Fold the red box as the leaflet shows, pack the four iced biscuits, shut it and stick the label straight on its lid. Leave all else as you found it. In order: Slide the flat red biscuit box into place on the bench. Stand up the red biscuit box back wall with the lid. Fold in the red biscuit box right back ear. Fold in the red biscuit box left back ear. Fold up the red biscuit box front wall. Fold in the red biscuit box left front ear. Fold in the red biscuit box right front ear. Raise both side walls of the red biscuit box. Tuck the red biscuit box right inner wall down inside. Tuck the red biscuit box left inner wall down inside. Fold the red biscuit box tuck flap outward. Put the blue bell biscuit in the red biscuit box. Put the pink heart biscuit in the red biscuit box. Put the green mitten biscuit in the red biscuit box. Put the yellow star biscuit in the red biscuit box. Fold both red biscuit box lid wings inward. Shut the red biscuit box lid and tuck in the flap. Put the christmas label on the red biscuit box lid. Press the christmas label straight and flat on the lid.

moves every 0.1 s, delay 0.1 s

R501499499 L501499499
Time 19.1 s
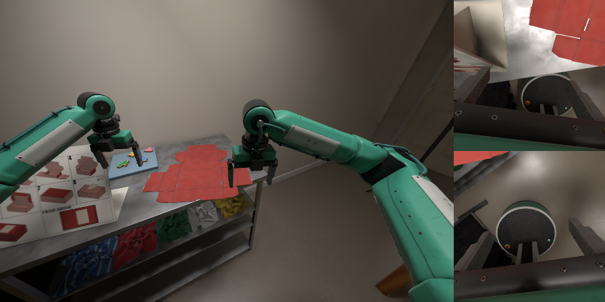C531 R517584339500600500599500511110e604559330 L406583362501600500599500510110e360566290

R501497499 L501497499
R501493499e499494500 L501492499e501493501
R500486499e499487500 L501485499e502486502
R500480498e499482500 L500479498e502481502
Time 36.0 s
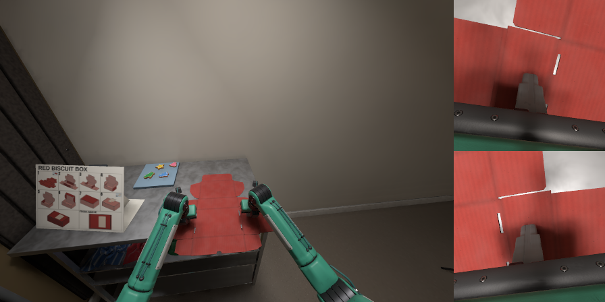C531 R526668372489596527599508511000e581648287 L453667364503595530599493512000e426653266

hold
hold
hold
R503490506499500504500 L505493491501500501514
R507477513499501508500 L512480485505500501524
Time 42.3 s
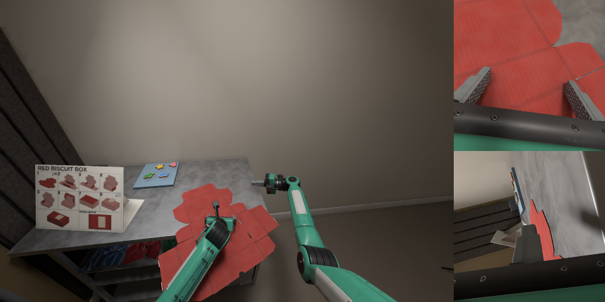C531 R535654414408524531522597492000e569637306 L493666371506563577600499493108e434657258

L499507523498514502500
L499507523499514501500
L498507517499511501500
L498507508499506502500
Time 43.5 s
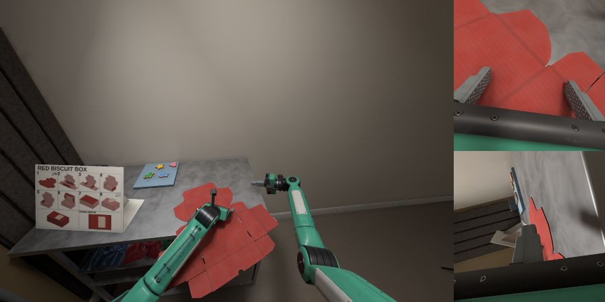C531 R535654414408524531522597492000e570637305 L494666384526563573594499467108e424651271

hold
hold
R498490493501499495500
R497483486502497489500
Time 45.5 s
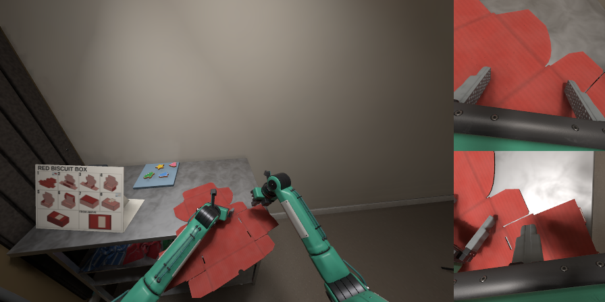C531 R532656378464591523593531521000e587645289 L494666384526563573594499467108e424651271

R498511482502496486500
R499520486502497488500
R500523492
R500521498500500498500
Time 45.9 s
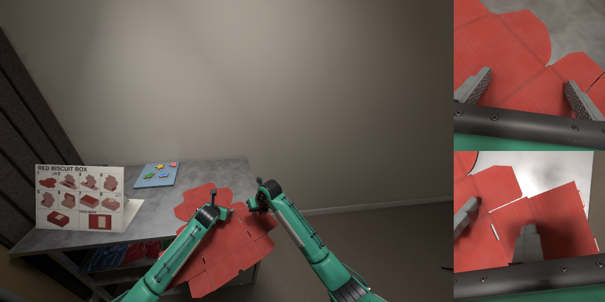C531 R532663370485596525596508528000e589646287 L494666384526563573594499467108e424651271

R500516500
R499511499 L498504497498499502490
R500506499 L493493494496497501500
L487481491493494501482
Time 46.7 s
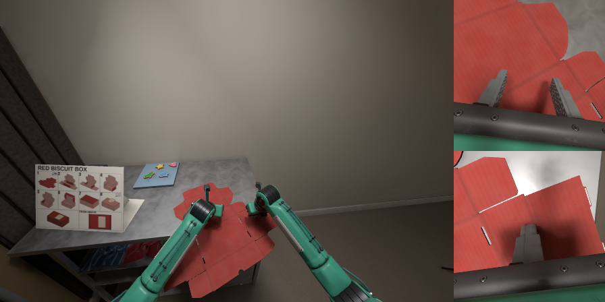C531 R532668369486596525596507527000e589647284 L485661378516575564598494483062e425651271

L475502483486487500500
L475502483486487499481e500499502
L476502483487486499500
L475501483487486499483
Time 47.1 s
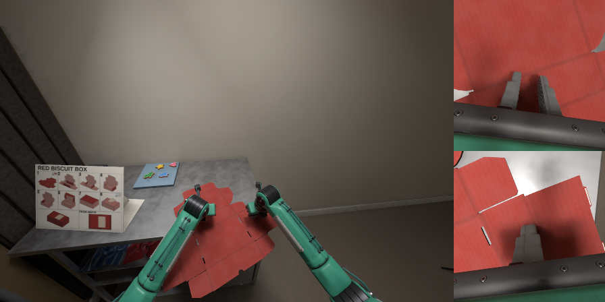C531 R532668369486596525596507527000e589647284 L474662371506587549600491504024e425651270

L476501482486487499500
L477502483487488499494
L482508487490491500500
L489515491494494500500
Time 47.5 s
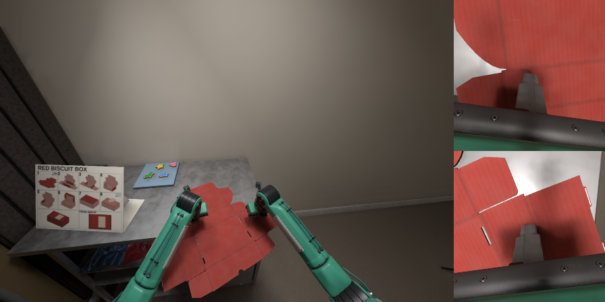C531 R532668369486596525596507527000e589647284 L464663364500595533597492524000e426651270

L495515495497497500500
L498510498499499500500
L499507500
hold
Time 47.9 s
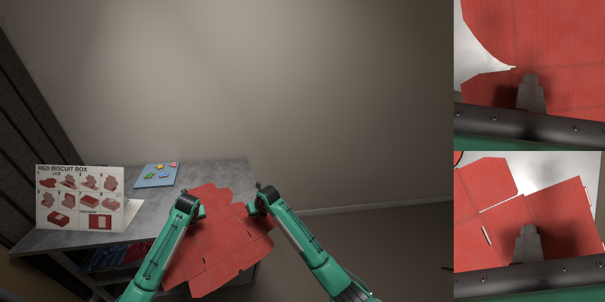C531 R532668370486596525596507527000e589647285 L462667362499596529596493528000e426652269

hold
R497503508 L495507510
R494504516 L491507521
R492505522 L490507527
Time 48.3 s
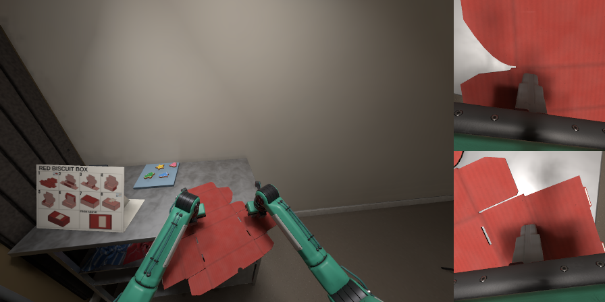C531 R531668373486596525596507527000e588647287 L461668366499596529596493528000e426651271

R492505522500501500500 L491507529500502500500
R494505520500505500500 L494507529500505500500
R497504516500509500500 L497507529501507500500
R501504506500512500500 L500507529501509500500
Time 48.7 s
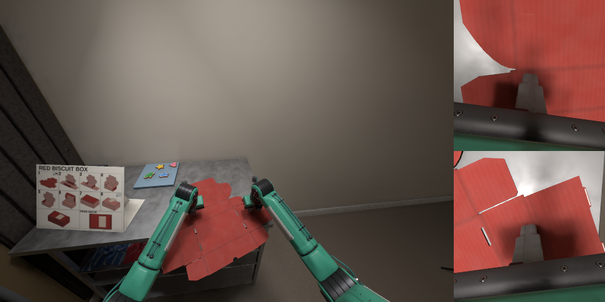C531 R529668381487596525597507522000e583644293 L458667377500596528597493523000e426647280

R504505497500514500500 L503507527501511500500
R506505489500515501500 L507507526501513500500
R506505484499515501500 L511507526501516500500
R506505480499515500500 L516507524501518500500
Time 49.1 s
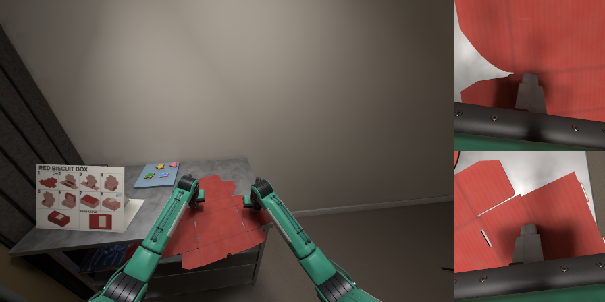C531 R531668379492596529600508501000e581646291 L461667388505596527600493506000e426641288

R506505480499514500500 L516507520501517500500
R504505487499509500500 L512507513501511500500
R502505494
hold
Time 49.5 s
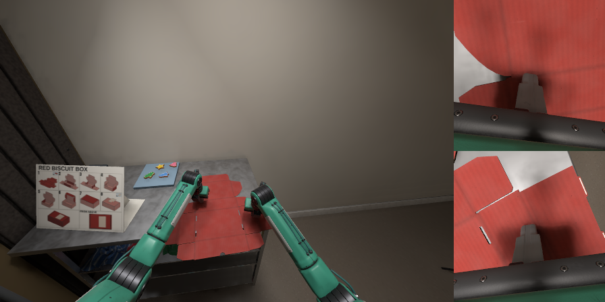C531 R533668373497595530599508485000e580650285 L465667395510596526599494486000e428635295

hold
R501505494 L505507503
R502505491 L508507506
R502505493
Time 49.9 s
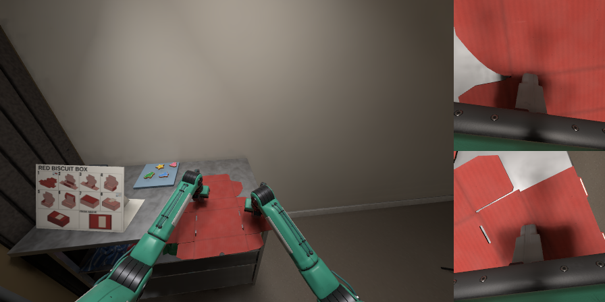C531 R533668372497595530599508485000e580650284 L466667395510596527599494486000e429634295

L504507502
hold
hold
R503490506499500505500 L505492494502502499514
R505477514499499511500 L509479487504503498524
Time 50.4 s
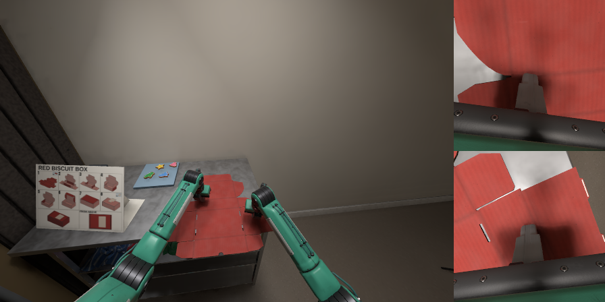C531 R533668371496596529599508485000e581650283 L467667396510596527599494486000e429634296

R506476518501499515500 L513479479508505498500
R505485518501500518500 L516489471511506497519
R505491519501500519500 L518496468513507497500
R504491520502499519500 L518498469513508497517
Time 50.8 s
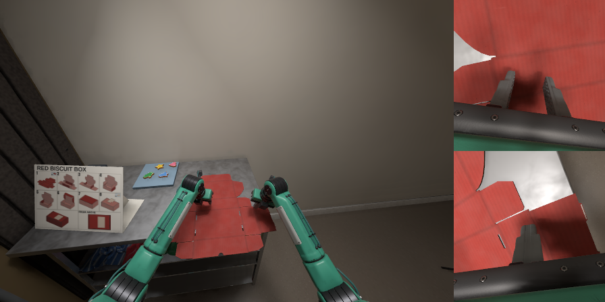C531 R535661378477593529595528486000e581649285 L472661386515592536597493479041e426641287

R505492521502499519500 L518499470512508497500e488518469
R505492521501500519500 L518498470512508497518
R505492520501500519500 L518498469512508497500
R504491520502500519500 L518498469512507497518
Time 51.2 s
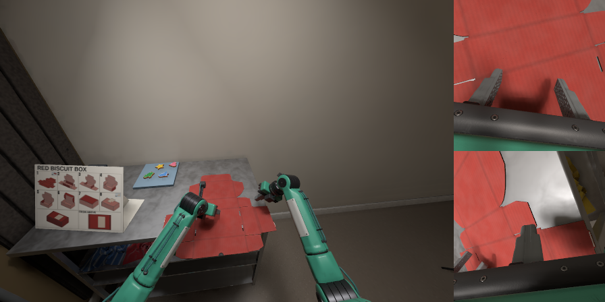C531 R538657388448580530581558487000e580648287 L481660372525582552593494465076e422649272

R503492520502500519500 L518498468512507497500
R503493520502500519500 L518498469512508497514
R501494522501500519500 L516502471511507497500
R498496522501499518500 L514507475510506497500
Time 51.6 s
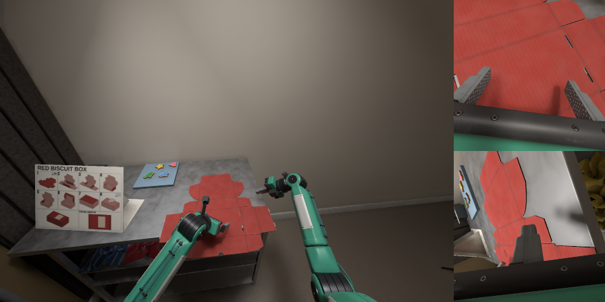C531 R539654398427560532560579489000e577646291 L489659359534570563589498454108e418655257

R496497522502499518500 L508512485506504498500
R494499521502500519500 L502516495
R492500522501500519500 L500515499
R492500521501500517500 L499512499501500500500
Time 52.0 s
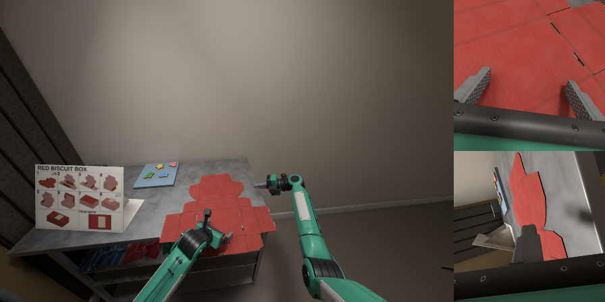C531 R538654407413539531538592491000e572642299 L492664354538564566587500450108e415657248

R495499512501500510500 L499505499507500501500
L499504498512500502500
R500499499500501500500 L500504498515500502500
L500504498515500502500
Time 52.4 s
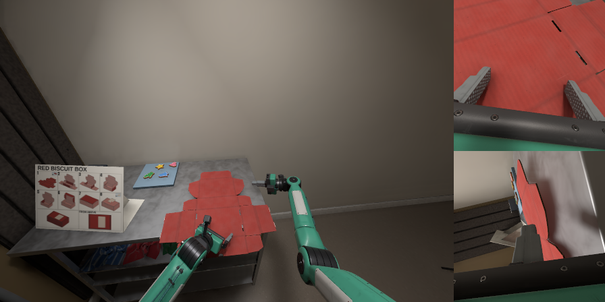C531 R536654413408524531523597492000e569637305 L492666354538555575587507451108e415658243

L500504498515500502500
L500504499515500502500
L499503499515500502500
L499503499513500502500
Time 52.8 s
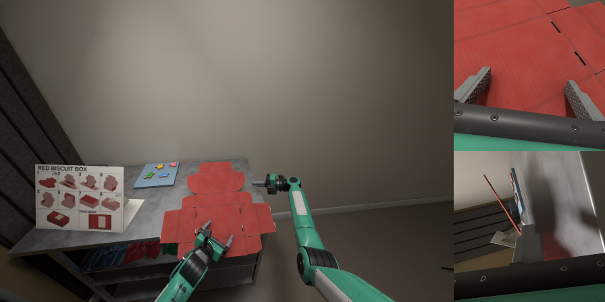C531 R536654413408524532523597492000e569638305 L492666353537535586587521455108e417660232

L500503499507500502500
hold
hold
hold
R482499499 L498503502503500501500
